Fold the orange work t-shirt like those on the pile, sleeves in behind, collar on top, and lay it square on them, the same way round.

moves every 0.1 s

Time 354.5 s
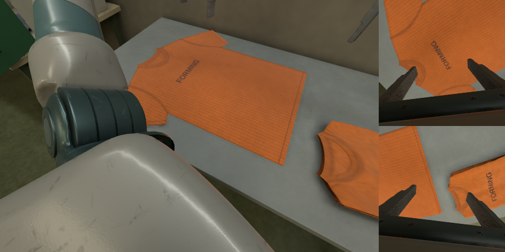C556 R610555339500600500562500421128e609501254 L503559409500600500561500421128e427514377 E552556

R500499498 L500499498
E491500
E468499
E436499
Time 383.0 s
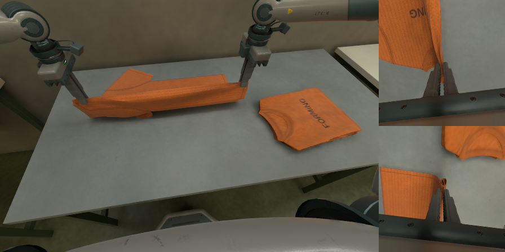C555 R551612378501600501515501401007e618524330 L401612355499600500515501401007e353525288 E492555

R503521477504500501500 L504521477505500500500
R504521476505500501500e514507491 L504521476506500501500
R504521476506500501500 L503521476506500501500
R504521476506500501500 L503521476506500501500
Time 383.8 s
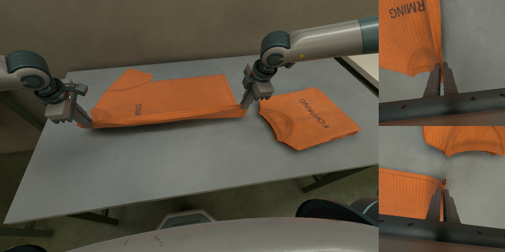C555 R553626364499599514515514402007e628530323 L403626340497599513515514402007e344532277 E492555

R504517473505500501500 L504517473505500501500
R504518474505500501500 L504518474505501500500
R504519475506500501500 L504518475506501500500
R504520475506500501500 L504520475506500501500
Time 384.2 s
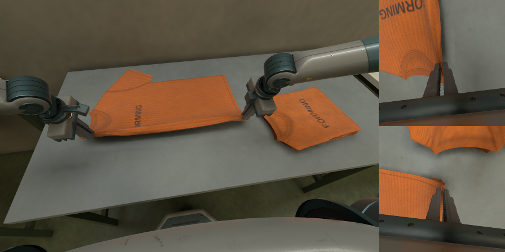C555 R555633354497598521515522403007e633536320 L404633330497598521515521403007e341537272 E492555

R503519476506500501500 L504519477506500501500
R503519478505500501500 L504519479505500501500
R503518482505500501500e508525493 L503518482505500500500
R502517485504500501500 L502516484504500500500
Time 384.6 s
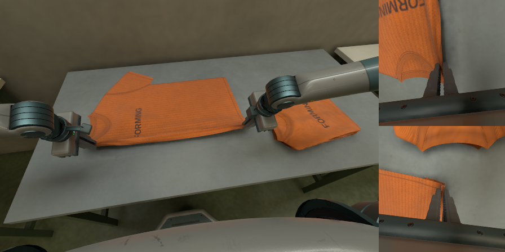C555 R556640347496596527514528405007e636542317 L406640324496596527515527405007e339543269 E492555

R502513487503500501500 L502514487503500500500e496517493
R502510490503500500500 L501511490503500501500e497517495
R501507492 L501508493
R501505495 L501505495
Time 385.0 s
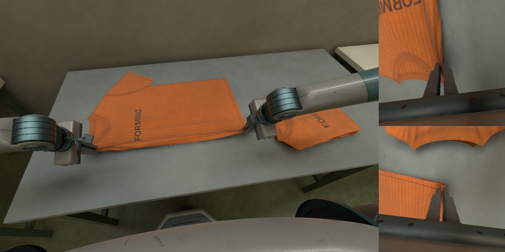C555 R556643344496595530515530406007e638547316 L406643321495595530514530406007e338548267 E492555

hold
R501501498 L500500498
R500500499500500501500
hold
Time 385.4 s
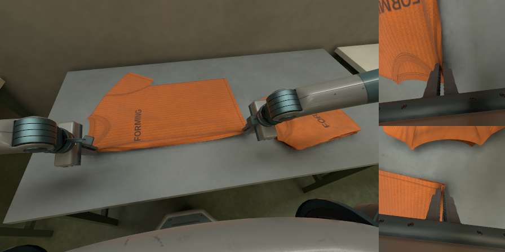C555 R556644344495595530514531406007e638548316 L406643320495595530514531406007e338549266 E492555

hold
hold
R501499499499500500503 L500499499499500499505
R501499498498500499513 L500499498498500499512
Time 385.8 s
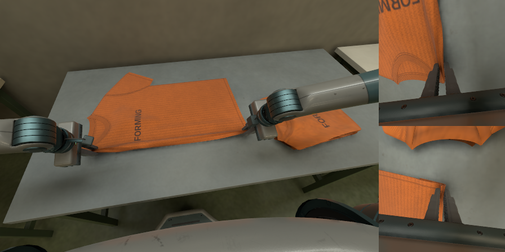C555 R557644344495595530514530406020e638548315 L406643320495595530515530406020e338548266 E492555

R501499497497500499500 L501499497497500499500
R500499496497499499510 L501499496497500500510
R501499495496499499500 L501500495497500500500
R501499494496500499509 L501499494496500499509
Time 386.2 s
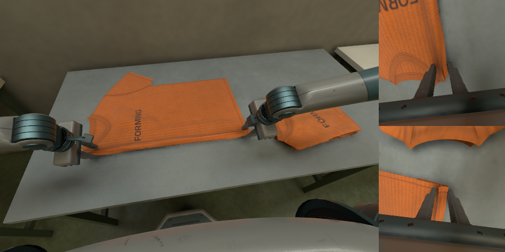C555 R557644343496597526515526405039e638547316 L406644319496596526515526405039e338548267 E492555

R502498492495500499500 L501498492494500499500
R502496490493500499509 L502496490493500499509
R502494489492500499500 L502494489492500499500
R501491490491500499503 L502492490492500499503
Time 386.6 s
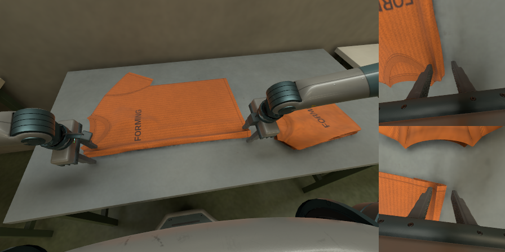C555 R557643340497598519516519403048e637545316 L407643317497598519515519403047e338546267 E492555

R501488493492500499500 L501489493492500499500
R500485496493500499500 L501486496493500499503
R500482498494500499500 L500481499494500499500
R500479499494500499505e496484503 L500478500494500499500
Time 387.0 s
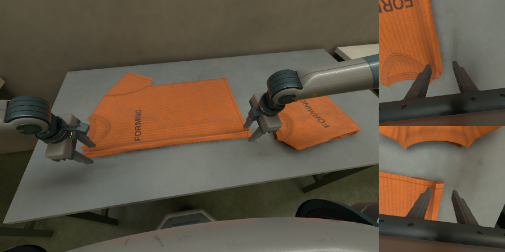C555 R557637339498600510516510402056e637542317 L407638315499599510515510402053e339543268 E492555

R500478500494500499500e496482503 L500478500494500499500
R500479502494500499500 L500479501494500499503
R499481507 L499481507
R497482515497500500500 L498482516497500500500
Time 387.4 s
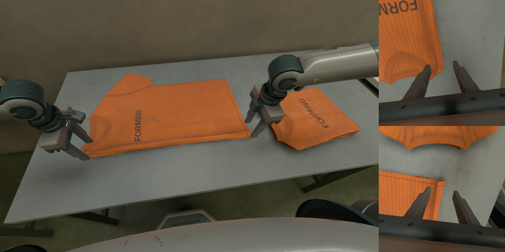C555 R557631340499600504516504401056e636537317 L407631317500600504515504401056e339539269 E492555

R495483528 L496483528498500500500
R494484539499500500503 L494483539498500500500
R493485549499500499500 L493485549e514489526
R492486554499500499500 L492487554499500500503e517489530
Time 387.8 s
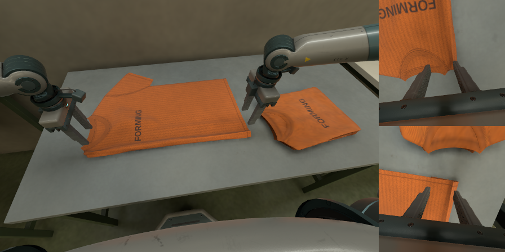C555 R555627351500600502516502401059e632534321 L405627328500600502515502401056e342536274 E492555

R491488555499500500500e473492523 L492489555499500500500e518491531
R491492553499500500500e472494523 L492492553e518495530
R492497551 L493496550e518498529
R492502549 L493502548e518502528
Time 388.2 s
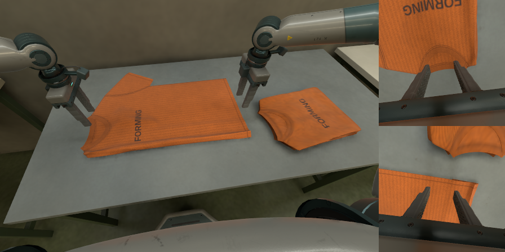C555 R552624372500600499516499401059e623532328 L402624348500600500515500401059e348533284 E492555

R493508550 L493508548e520505530
R492512551 L492512549
R492516551 L492515550
R492517549 L493517548
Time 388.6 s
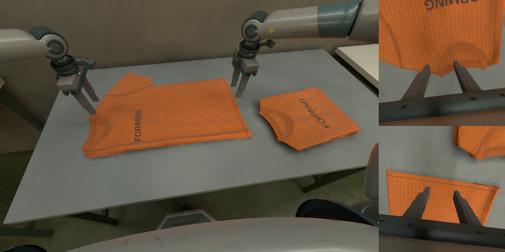C555 R549628389500600499516499401059e613535336 L399628365500600500515500401059e355536294 E492555

R494517544 L494517543
R495516539 L494516537501500500500
R496512529 L495513528
R497509520 L497509519e515508516
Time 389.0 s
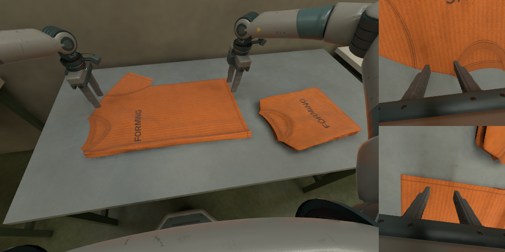C555 R547633402500600499516499401059e603540341 L397634378501600500515499401059e362541302 E492555

R498505510 L499505510
hold
hold
hold
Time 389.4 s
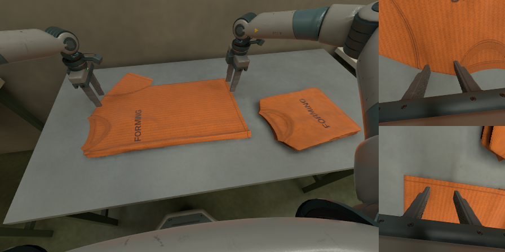C555 R547634404500600500516500401059e601541342 L397635380500600500515500401059e364541304 E492555

R500502499 L500501499
R501505500 L500505500
R501511500 L500511501
R500517499 L501516502
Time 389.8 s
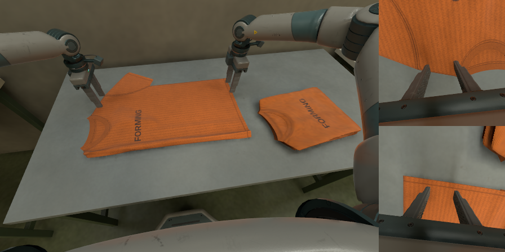C555 R547637404500600500516500401059e601542343 L397637380500600500515500401059e364542305 E492555

R500521499 L501520502
R500521499 L501521501500499501500
R500517499e492509504 L501517501
R500512499 L501512500
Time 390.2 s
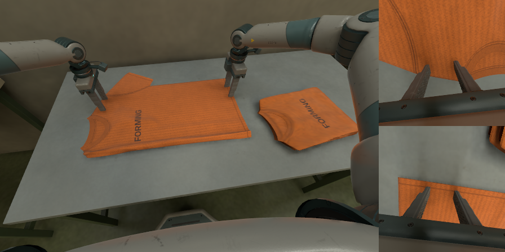C555 R547644404500600500516500401059e600546343 L397644381500600500516500401059e366547306 E492555

L500506499500500500500
L500502499
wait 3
R501500499 L500500499
R500502499 L500501499
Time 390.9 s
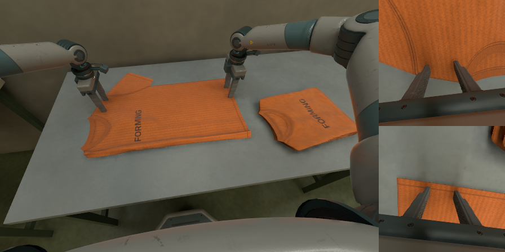C555 R547645404500600500516500401059e599547343 L397645381500600500516500401059e366548307 E492555

R500503499 L500502499
R500503499 L501503499
R500503499 L501503499
L500503499
